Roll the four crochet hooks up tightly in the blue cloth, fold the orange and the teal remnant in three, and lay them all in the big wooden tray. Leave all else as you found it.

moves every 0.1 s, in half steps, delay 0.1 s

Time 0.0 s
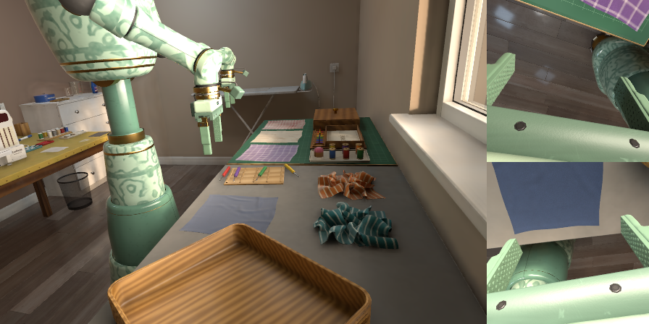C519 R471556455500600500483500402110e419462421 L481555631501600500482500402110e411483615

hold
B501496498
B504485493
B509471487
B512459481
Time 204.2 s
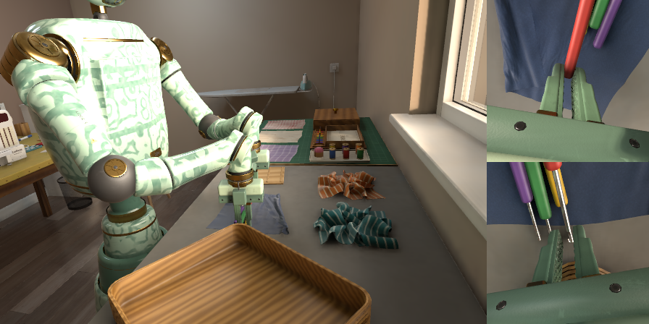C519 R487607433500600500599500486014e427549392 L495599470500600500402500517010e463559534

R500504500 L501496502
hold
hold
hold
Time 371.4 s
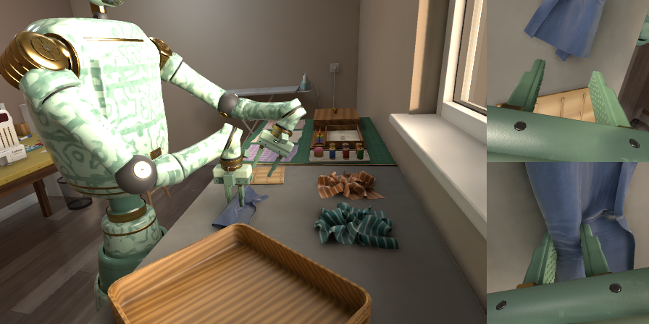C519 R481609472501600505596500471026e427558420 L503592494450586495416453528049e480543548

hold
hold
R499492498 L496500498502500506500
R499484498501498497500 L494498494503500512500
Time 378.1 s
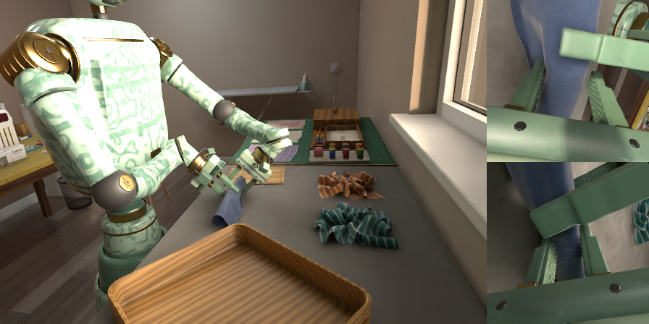C519 R481601472570569485567428480026e416564412 L478601481429571499431431520046e476548540

L502502499500500500497
L502502499
L502500499500500500497
hold
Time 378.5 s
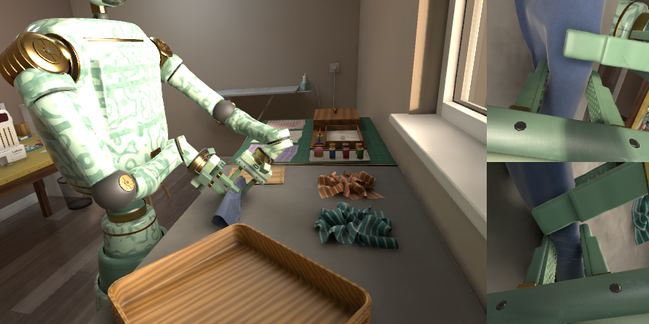C519 R481601472570569485567428480026e416564412 L479601481429570499431431520040e476548539

L498500501500500500497
L498500501
L500500500500500500497
hold
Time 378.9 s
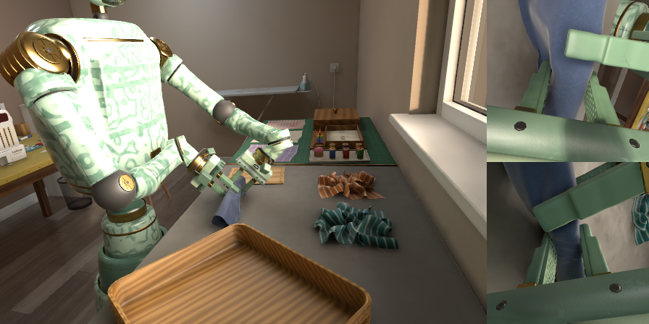C519 R481601472570569485567428480026e416564412 L479602481429570499431431520035e476548539

L499498498500500500497
hold
L498500501498500501497
L498500501
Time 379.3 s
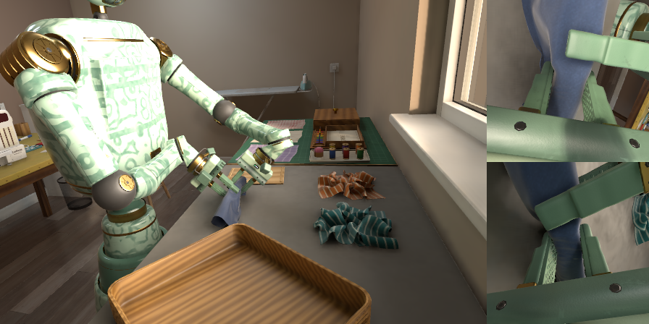C519 R481601472570569485567428480026e416564412 L479602481429571499431431520030e476548539

L497498499501500502500
L497498499
hold
hold
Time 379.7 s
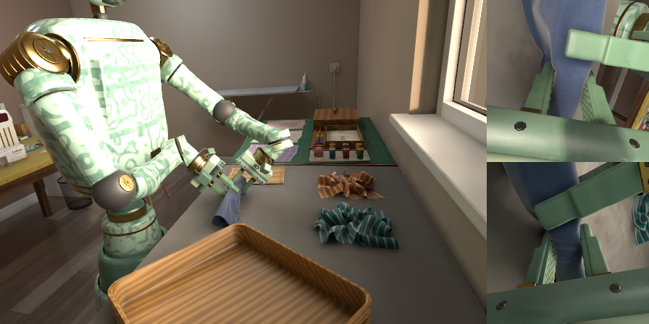C519 R481601472570569485567428480026e416564412 L479602481429570499431431520029e476548539

hold
hold
hold
hold
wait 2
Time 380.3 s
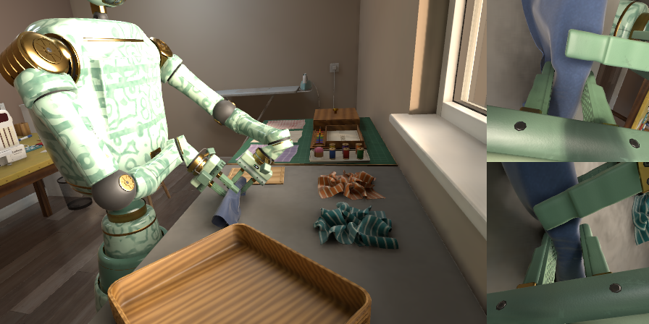C519 R481601472570569485567428480026e416564412 L479602481429570499431431520029e476548539

L500498500500500500497
hold
hold
hold
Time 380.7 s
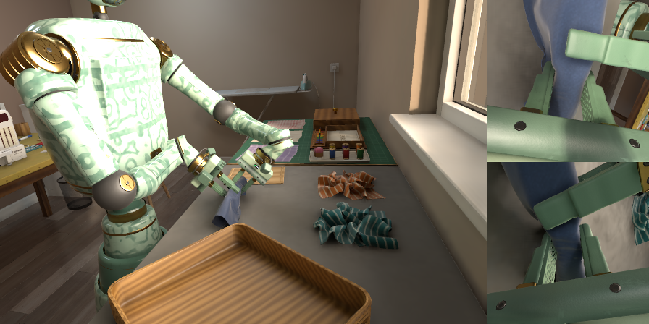C519 R481601472570569485567428480026e416564412 L479602481429571499431431520028e476548539

hold
hold
hold
R497500502
